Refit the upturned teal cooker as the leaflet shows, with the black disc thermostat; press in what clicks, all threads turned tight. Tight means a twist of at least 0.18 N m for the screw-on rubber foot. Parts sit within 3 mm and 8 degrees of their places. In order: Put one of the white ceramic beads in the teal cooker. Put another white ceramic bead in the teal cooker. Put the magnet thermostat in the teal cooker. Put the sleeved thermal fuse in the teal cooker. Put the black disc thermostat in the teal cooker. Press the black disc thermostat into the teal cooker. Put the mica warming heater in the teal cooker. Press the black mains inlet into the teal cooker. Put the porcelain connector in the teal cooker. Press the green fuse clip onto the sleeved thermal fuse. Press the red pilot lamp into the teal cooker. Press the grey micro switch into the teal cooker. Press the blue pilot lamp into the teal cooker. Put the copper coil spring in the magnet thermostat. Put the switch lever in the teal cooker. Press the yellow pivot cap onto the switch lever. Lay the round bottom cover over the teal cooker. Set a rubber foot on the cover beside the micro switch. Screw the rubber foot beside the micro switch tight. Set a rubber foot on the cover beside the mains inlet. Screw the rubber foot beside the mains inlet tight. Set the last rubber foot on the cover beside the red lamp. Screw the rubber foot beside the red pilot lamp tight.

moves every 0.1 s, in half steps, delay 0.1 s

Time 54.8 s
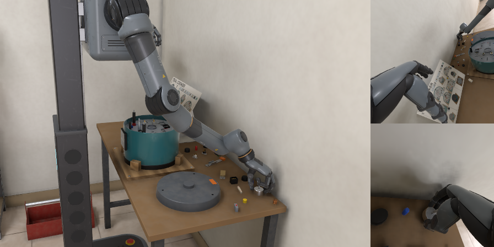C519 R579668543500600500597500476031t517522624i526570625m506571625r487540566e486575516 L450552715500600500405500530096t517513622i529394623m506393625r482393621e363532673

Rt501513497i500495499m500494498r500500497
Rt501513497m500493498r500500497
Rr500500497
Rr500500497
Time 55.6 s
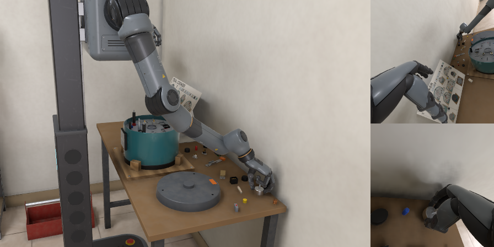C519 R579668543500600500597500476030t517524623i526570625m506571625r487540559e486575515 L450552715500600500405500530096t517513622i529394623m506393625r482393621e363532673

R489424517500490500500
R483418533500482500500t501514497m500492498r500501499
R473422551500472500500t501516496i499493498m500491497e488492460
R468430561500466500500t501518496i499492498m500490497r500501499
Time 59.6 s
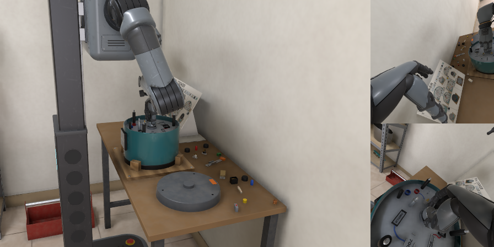C519 R468624608499600501464499593030t517524623i526570624m506571625r486543556e490568498 L450552715500600500405500530096t517513622i529394623m506393625r482393621e363532673

R502502499507500500500
R502504496513500501500
R501506497510500501500
R499506498
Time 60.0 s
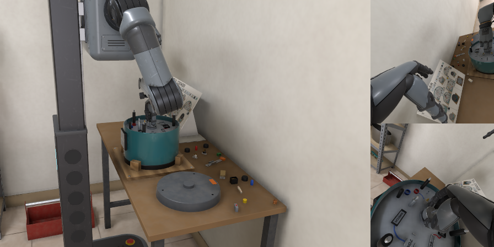C519 R469624608499600507464493593030t517524623i526570624m506571625r486543556e489567496 L450552715500600500405500530096t517513622i529394623m506393625r482393621e363532673

R500506500
R501506502
R501508502
R500508500
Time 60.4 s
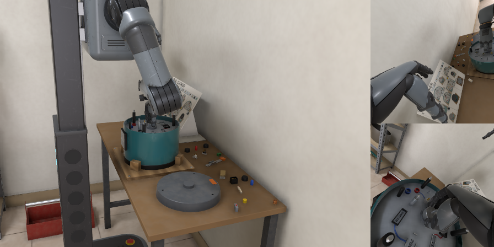C519 R469626608499600507464493593030t517524623i526570624m506571625r486543556e489568496 L450552715500600500405500530096t517513622i529394623m506393625r482393621e363532673

R499506498
R499506498
hold
hold
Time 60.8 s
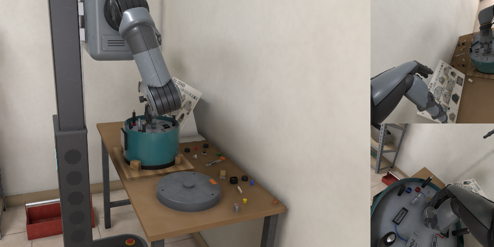C519 R469627608499600507464493593029t517524623i526570624m506571625r486543556e489568496 L450552715500600500405500530096t517513622i529394623m506393625r482393621e363532673

Rt502514497i500493499m500492498
Rt501505499i500498499m500497499
Rt500499500i500501500m500501500
Rt500499500i500501500m500501500
Rt500498500i500502500m500502500
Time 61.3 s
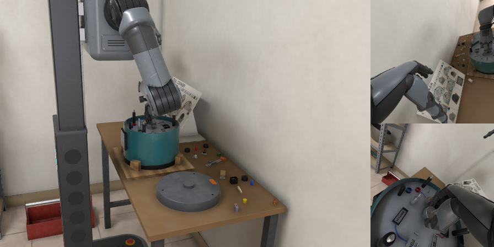C519 R469627608499600507464493593033t517523623i526571624m506572625r486543556e489568496 L450552715500600500405500530096t517513622i529394623m506393625r482393621e363532673

Rt500498500i500502500m500502500
Rt500497500i500503500m500503500
Rt500497500r500499502
R502500499r500499505
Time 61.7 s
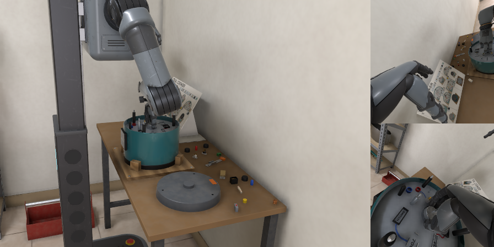C519 R468627608499600507464493593039t516520623i526574624m506575625r487542557e489568496 L450552715500600500405500530096t517513622i529394623m506393625r482393621e363532673

Rr500499505
R500498500r500499506
R500482500r500499505
R500462500r500499504
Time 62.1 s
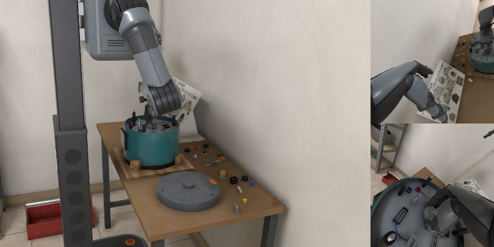C519 R469627608499600507464493593040t516519623i526575624m506576625r487541563e489568496 L450552715500600500405500530096t517513622i529394623m506393625r482393621e363532673

R500442500498500501500i500501500
R498432501496500500500r500500501
R498444501492500498500
R499462503490500499500
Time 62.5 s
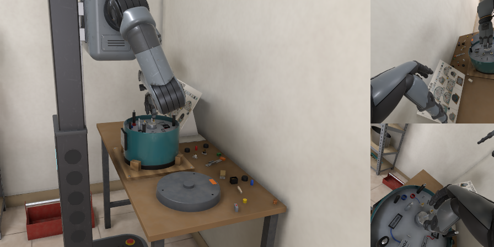C519 R469613608500600504464496593040t516519623i526575624m506576625r487540566e492566497 L450552715500600500405500530096t517513622i529394623m506393625r482393621e363532673

R501482502
hold
R499500498498500501500
hold
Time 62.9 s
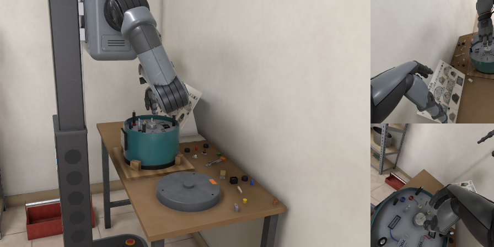C519 R469611608499600501464499593041t516519623i526576624m506576625r487540566e494566498 L450552715500600500405500530096t517513622i529394623m506393625r482393621e363532673

R500500500
hold
Rt500496501i500504501m500495498
Rt500487501i501514502m500483488
Rt500477500i502523500m500471469
Rt500474498i502523498m500476460
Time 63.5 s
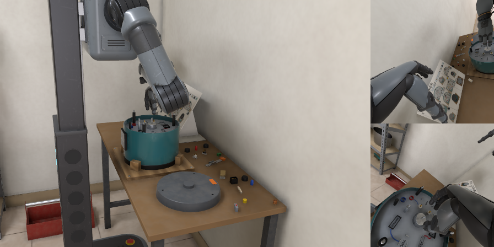C519 R469611608499600501464499593047t516510624i527586626m506563616r487540566e494566498 L450552715500600500405500530096t517513622i529394623m506393625r482393621e363532673

Rt501481497i502515497m500488466
Rm500497486
Rm500499494
Rt500499500i500501500m500500496
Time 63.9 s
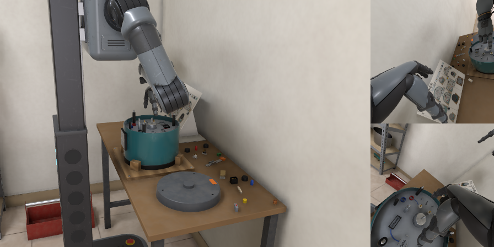C519 R469611608499600501464499593070t517488622i529605623m506544579r487540566e494566498 L450552715500600500405500530096t517513622i529394623m506393625r482393621e363532673

hold
hold
hold
R518498498500508500500t500503501i499493502
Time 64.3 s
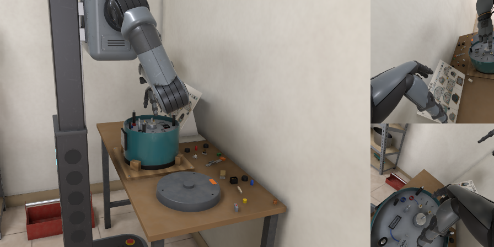C519 R469611608499600501464499593071t517487622i529606624m506544575r487540566e494566498 L450552715500600500405500530096t517513622i529394623m506393625r482393621e363532673

R539498494500516500500t500508502i499487502
R558498491500524500500t500511502i499485500
R573498488500532500500t500510501i499490497
R583502484500536500500t500510497i500491490
